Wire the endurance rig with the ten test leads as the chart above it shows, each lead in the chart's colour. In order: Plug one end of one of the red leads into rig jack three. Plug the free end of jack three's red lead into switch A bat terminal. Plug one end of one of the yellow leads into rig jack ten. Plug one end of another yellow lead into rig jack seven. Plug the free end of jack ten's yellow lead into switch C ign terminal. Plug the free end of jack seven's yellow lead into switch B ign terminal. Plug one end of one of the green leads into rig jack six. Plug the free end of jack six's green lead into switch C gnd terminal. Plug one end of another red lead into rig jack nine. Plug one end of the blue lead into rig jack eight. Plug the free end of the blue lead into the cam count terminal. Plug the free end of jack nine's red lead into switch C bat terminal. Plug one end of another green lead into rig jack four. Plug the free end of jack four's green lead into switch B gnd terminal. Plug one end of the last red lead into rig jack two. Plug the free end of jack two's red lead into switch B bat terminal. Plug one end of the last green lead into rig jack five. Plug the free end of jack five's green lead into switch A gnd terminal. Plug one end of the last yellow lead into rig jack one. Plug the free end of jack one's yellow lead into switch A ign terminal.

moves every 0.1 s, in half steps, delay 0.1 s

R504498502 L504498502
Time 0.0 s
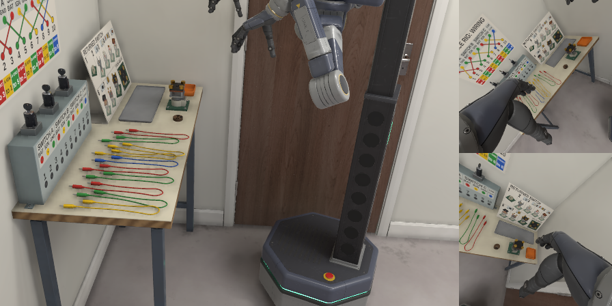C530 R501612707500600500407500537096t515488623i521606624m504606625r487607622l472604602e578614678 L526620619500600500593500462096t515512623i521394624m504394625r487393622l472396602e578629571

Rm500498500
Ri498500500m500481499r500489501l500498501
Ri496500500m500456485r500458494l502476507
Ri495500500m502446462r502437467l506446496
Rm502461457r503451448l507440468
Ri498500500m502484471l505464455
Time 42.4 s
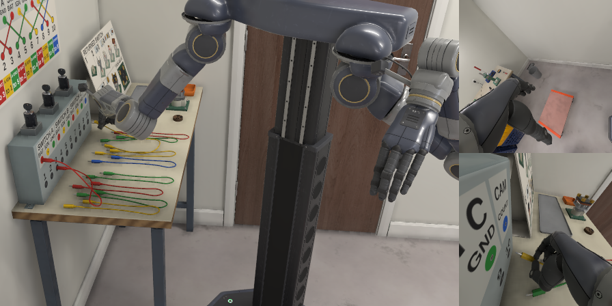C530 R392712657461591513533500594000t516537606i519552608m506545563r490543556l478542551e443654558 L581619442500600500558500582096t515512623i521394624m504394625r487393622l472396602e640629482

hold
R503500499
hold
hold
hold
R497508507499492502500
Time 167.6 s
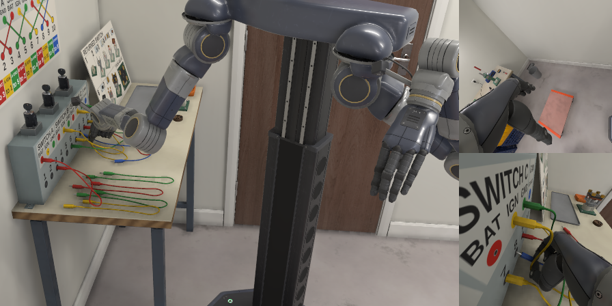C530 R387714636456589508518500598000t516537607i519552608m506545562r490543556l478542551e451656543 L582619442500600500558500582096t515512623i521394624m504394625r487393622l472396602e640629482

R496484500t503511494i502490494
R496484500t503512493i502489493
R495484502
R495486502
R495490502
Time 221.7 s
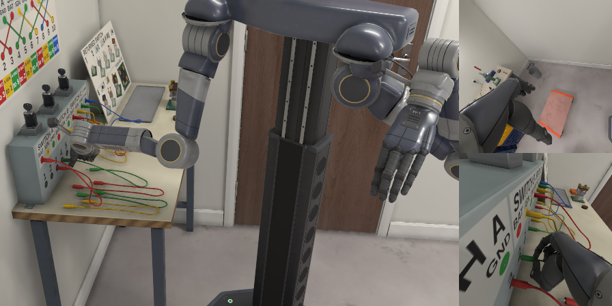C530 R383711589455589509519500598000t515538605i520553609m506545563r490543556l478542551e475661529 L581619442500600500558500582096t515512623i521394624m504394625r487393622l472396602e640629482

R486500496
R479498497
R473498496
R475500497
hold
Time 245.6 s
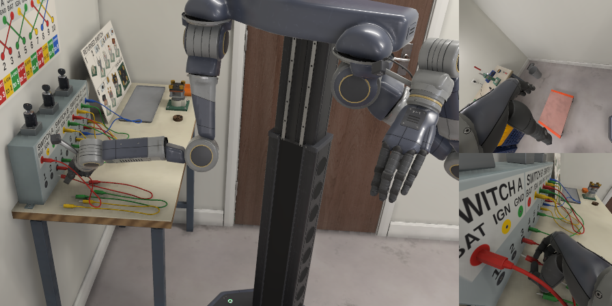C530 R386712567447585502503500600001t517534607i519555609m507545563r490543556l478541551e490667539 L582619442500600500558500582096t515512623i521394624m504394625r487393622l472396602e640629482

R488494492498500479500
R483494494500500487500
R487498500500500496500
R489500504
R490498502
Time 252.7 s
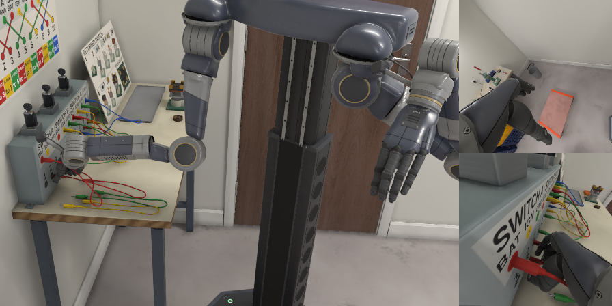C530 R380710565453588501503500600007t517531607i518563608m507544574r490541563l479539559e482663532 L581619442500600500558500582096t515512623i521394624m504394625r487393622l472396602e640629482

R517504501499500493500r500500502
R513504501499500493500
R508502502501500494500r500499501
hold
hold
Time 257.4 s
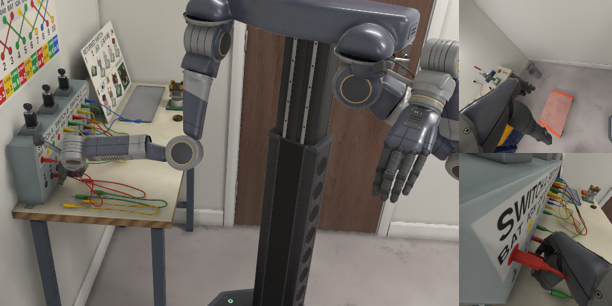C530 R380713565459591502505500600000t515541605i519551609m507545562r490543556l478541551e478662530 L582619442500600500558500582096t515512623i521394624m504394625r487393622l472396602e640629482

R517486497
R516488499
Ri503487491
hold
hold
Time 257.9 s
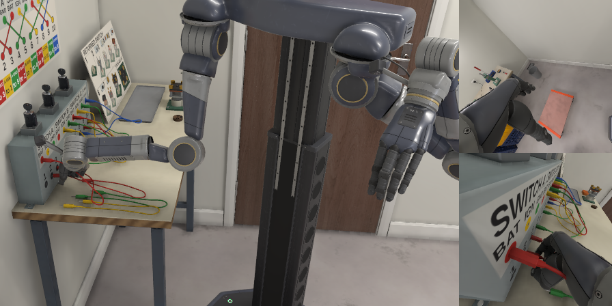C530 R381713564458591501503500600000t515541606i519551609m507545562r490543556l478541551e481663531 L581619443500600500558500582096t515512623i521394624m504394625r487393622l472396602e640629482

R506488501t504511494
hold
Ri503487490
hold
R504498502500500500500
hold
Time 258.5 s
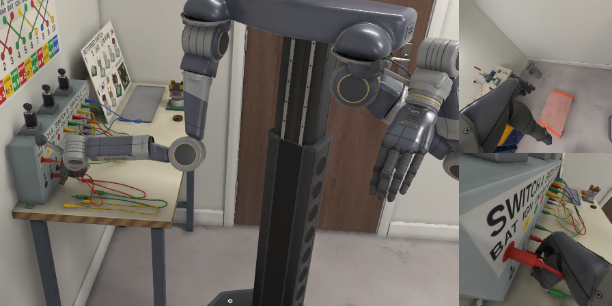C530 R382713564458591501503501600000t516541606i519551610m507545562r490543556l478541551e481663531 L581619442500600500558500582096t515512623i521394624m504394625r487393622l472396602e640629482

hold
hold
R502494501
R502498501
hold
hold
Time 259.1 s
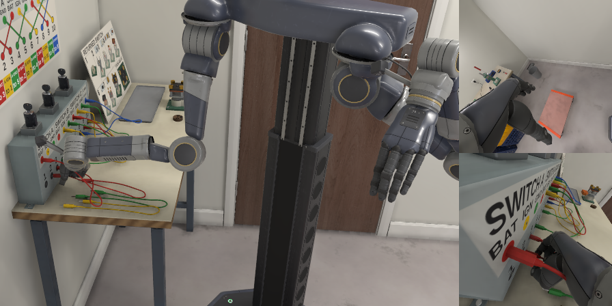C530 R382713564458591501504501600000t516541607i519550609m507545562r490543556l478541551e481663531 L581619442500600500558500582096t515512623i521394624m504394625r487393622l472396602e640629482

hold
R501498503
Rt503508495i502492493m500500502r500500501l500500501
Rt502499498i500502497m500497504r500500503l501498503
Rt502492500i499511499m499499509r500499506l501498504
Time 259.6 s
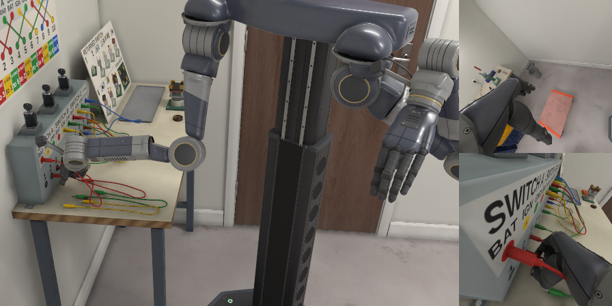C530 R382713564458591501503500600000t516541606i519551609m507544564r490543557l478541552e481663531 L581619442500600500558500582096t515512623i521394624m504394625r487393622l472396602e640629482

Rt502490501i499512499m499499506r500498508l501498507
Ri499510499m500500506r500498506l500499505
Ri499505499m500500505l500500503
Rt500499500i500501500m500501505
Ri500499500m500501502r500500501
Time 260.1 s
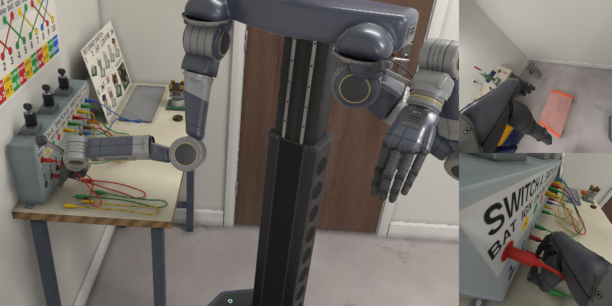C530 R382713564458591501503500600007t518531607i518565607m506543574r490540565l479539559e481663531 L582619442500600500558500582096t515512623i521394624m504394625r487393622l472396602e640629482

R503494503i500498500m500501502
R506488505
R507490508m500500501
R506496507m500500499
R503498503
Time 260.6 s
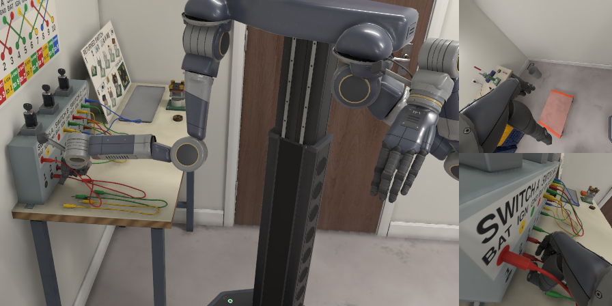C530 R383711565458591501504500600007t518531607i518563608m506544575r490540566l479539559e482663532 L582619442500600500558500582096t515512623i521394624m504394625r487393622l472396602e640629482

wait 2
Rt500502500i500498500
Rt500504500i501495500
Rt500504500
Rt500503500i501495500
Ri500495501
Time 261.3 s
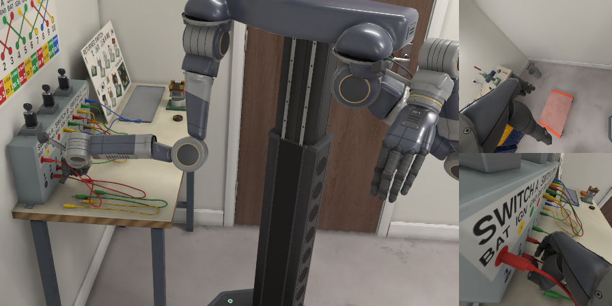C530 R383711565458591501504500600001t518535607i519559608m506544574r490540566l479539559e483663532 L582619442500600500558500582096t515512623i521394624m504394625r487393622l472396602e640629482

Rt500502499i500495500
Rt500498499i500499499
Rt500503497i501496497m500500498r500500498l500500499
Rt501508495i502493495m500500497r500500497l500500497
Rt501510495i502491495m500500497r500500497l501500497
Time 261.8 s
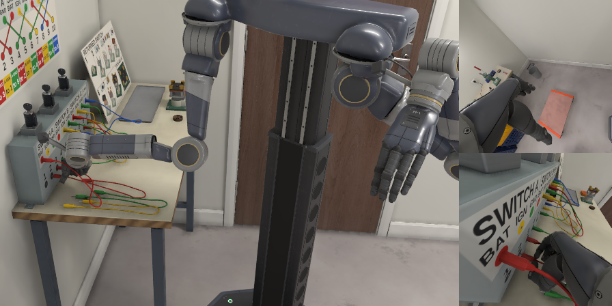C530 R383711565458591501504500600000t518535606i519555608m506544573r490540565l479539559e483663532 L581619442500600500558500582096t515512623i521394624m504394625r487393622l472396602e640629482

Ri502491494m500500497r500500497
Rt500511495i501489494m500500497r500500497l501501498
Rm500500497r500500497l501501498
Rt501511494m500500497r500500497l500500498
Ri500489493m500500497r500500497l500500498
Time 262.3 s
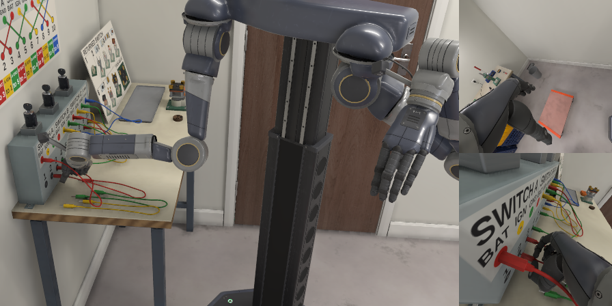C530 R384711565458591501504500600000t518535607i521556609m506544568r490540560l479540554e483663532 L582619442500600500558500582096t515512623i521394624m504394625r487393622l472396602e640629482

hold
R496500500m500500497r500501498l500501498
R489500499
R485500500
R482498501501498503500m500501499r499501499l500501499
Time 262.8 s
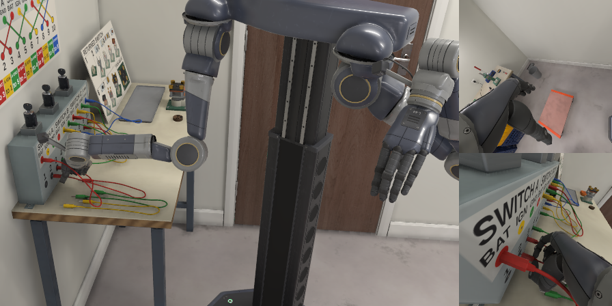C530 R383711565459591501504500600000t517536606i521555608m507544564r491541557l479541552e481663531 L582620442500600500558500582096t515512623i521394624m504394625r487393622l472396602e640629482

R478498499
R476498500
R478498499i500489494r500502499
hold
R495500498
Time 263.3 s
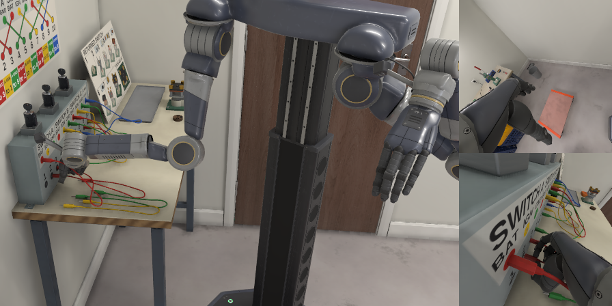C530 R381711565458591502504500600000t512536605i519555608m506545563r490543556l478542551e479662531 L582620442500600500558500582096t515512623i521394624m504394625r487393622l472396602e640629482

R509500500
R511500501
hold
hold
hold
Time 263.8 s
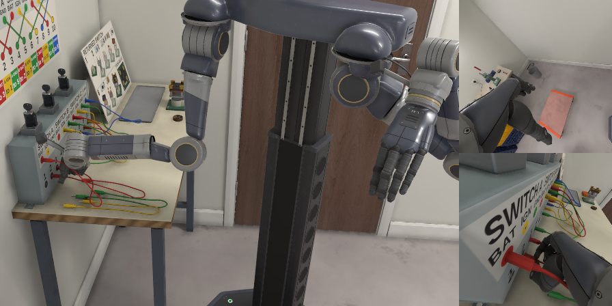C530 R382711565457590501503500600000t515536605i519555608m506545563r490543556l478542551e482663532 L581619442500600500558500582096t515512623i521394624m504394625r487393622l472396602e640629482

Rt503510495i502490494
R501498503500502500500t502506497i501495496m500499504r500498503l501499503
R502498501500508500500t502500500i500503499m500500507r500498507
R506498501500512500500t501497501i499507500m500499510r500498506l501498507
R505498502500514500500t501496501i499507500l500499504
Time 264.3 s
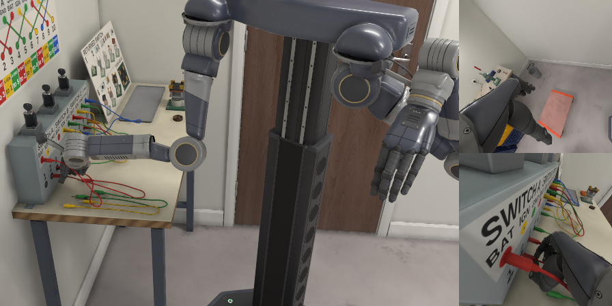C530 R383711565458591503507500600000t517536606i519557607m507544568r490541561l479540554e481663531 L582619442500600500558500582096t515512623i521394624m504394625r487393622l472396602e640629482

R504500502500514500500i499505501r500500502
R501500503i500501500r500500502l500500502
Rr500500502
Ri500499500r500500502
Rl500500501
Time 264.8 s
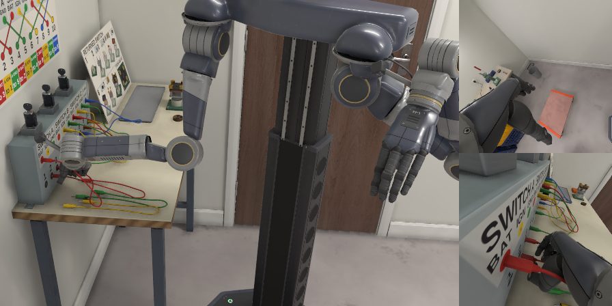C530 R383711565458590506514500599006t518532607i518562608m507543574r490541565l479539559e479662529 L581619442500600500558500582096t515512623i521394624m504394625r487393622l472396602e640629482

Rr500499501
hold
R502502501
hold
hold
R501500503
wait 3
Rt500505500i501495500
hold
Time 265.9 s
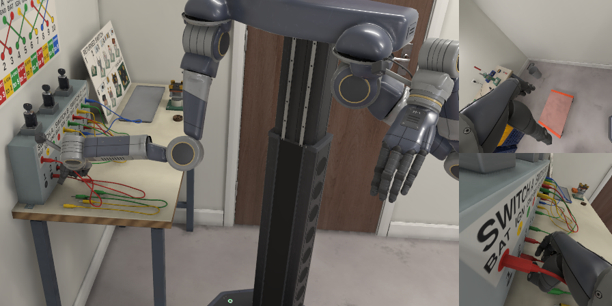C530 R383711565458590506514500599005t518532607i518562608m507543574r490540566l479539559e480662530 L581619442500600500558500582096t515512623i521394624m504394625r487393622l472396602e640629482

Ri501495500
Ri500495500
Rt500497500i500495500
Rt500500498i500498498
Rt501508495i502493495m500500498r500501498l500500498
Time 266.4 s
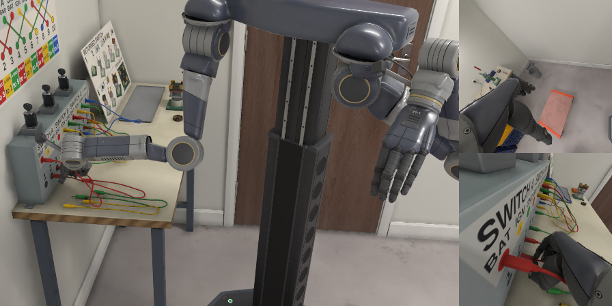C530 R383711565458590506514500599000t518534607i519554608m507543574r490540566l479539559e480662530 L582619442500600500558500582096t515512623i521394624m504394625r487393622l472396602e640629482

Rt502514492i503489492m500500497r500500497l501500497
Rt502517491i503485491m500500497r500500497
Rt502512494i502490494m500500497r500500497l501501497
Rt502511495i502491495m500500497r500500497
Rt502511494i502490494m500500497r500500497l500500498
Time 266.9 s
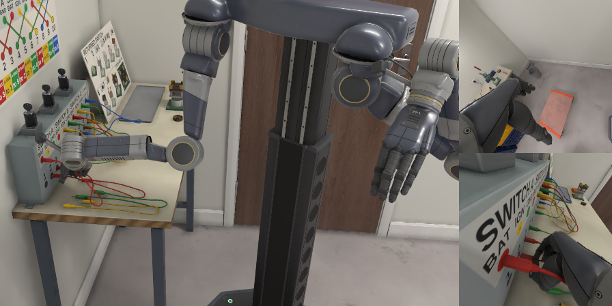C530 R384711565458590506514500599000t517537605i519552606m507543570r490540562l479540556e480662530 L582619442500600500558500582096t515512623i521394624m504394625r487393622l472396602e640629482

Rt502512494i502489494m500500497r500500497l500500498
Rm500500497l500500498
Rt502514492i502487492m500500497r500501497l500501498
R495500502t503516491i503485491m500500497l500501498
R491500500t503516490i503485490m500501498
